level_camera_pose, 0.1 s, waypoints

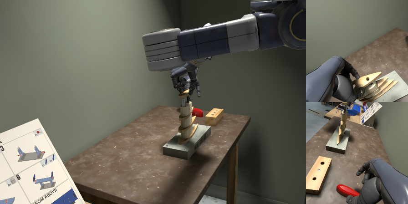R 183 409 1355, 22 95 -22, -71 0 -70, 36, tips 15 12 124, 15 82 126, 7 43 74, -10 41 66, -21 39 60. L 104 285 1020, 9 99 15, 86 0 -50, 11, tips 15 -27 124, 16 -63 125, 7 -43 69, -9 -40 61, -20 -38 55. Base. Camera 509, -2 30 95, 100 6 0
R546602589522595478429500430036t500500500i500500500m500500500r500500500l500500500 L526571505509599515586500450011t500500500i500500500m500500500r500500500l500500500 B500500500

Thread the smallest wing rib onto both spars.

Rl501500500 L525573505506599514591500458000t501484495i501515494 B501500501
